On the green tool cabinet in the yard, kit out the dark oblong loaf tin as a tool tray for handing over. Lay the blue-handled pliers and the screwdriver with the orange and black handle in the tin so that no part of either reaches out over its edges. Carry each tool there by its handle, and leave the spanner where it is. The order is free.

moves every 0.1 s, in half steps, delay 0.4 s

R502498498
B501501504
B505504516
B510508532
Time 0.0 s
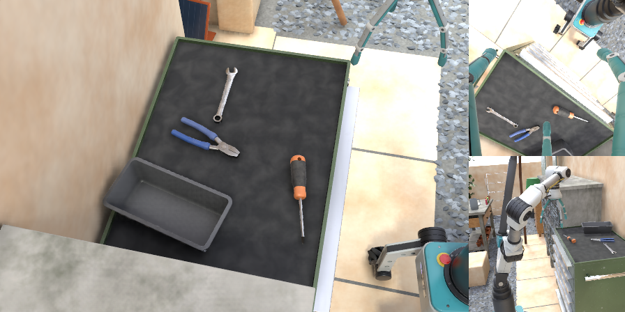C560 R568709434500600500494500400175t500404700i583548700m417548700e636670483

B514512546
B517516558
B520519568
B522520573
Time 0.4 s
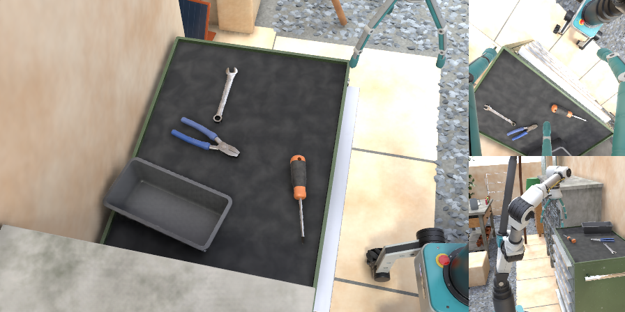C560 R566709431500600499497499400175t500404700i583548700m417548700e633670482

B522519574
B521518571
B519516564
B516513553
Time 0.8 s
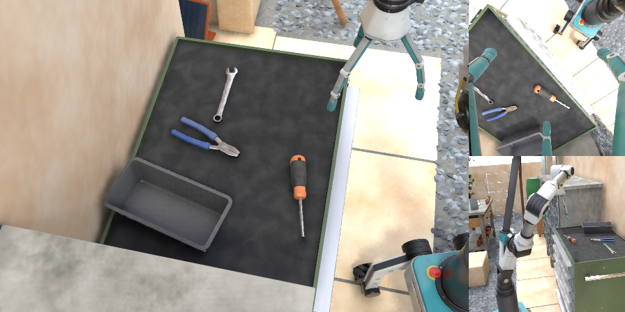C560 R550709406500600500514500401175t500404700i583548700m417548700e610669469

B512510539
B507506523
hold
hold
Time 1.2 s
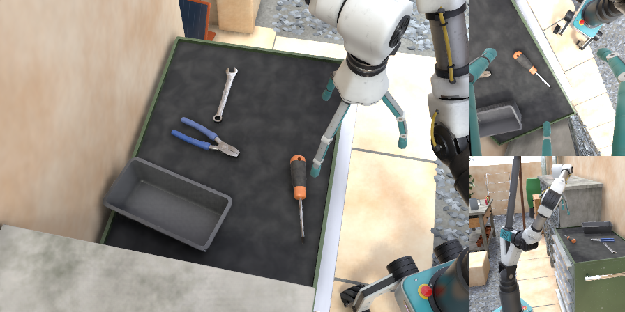C560 R537709376500600500533500406175t500404700i583548700m417548700e583670449

hold
hold
hold
hold
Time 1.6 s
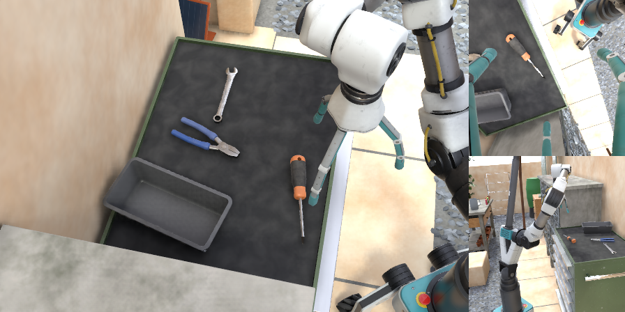C560 R535709367500600500539500408175t500404700i583548700m417548700e574670441

hold
hold
hold
R500506504500490500500t500501500i499499500m501499500
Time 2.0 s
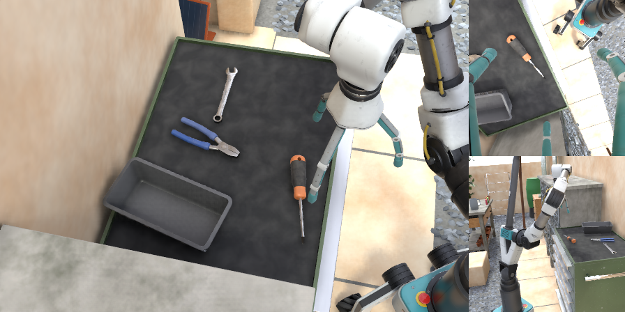C560 R535709367500600500539500408175t500404700i583548700m417548700e574670441

R495516513500476500500t500507500i494497500m506497500
R485534526500456500500t500512500i490494500m510494500
R476548538500438500500t500511500i490495500m510495500
R472560547500426500500t500511500i491495500m509495500
R469564550500418500500t500511500i491495500m509495500e447574556
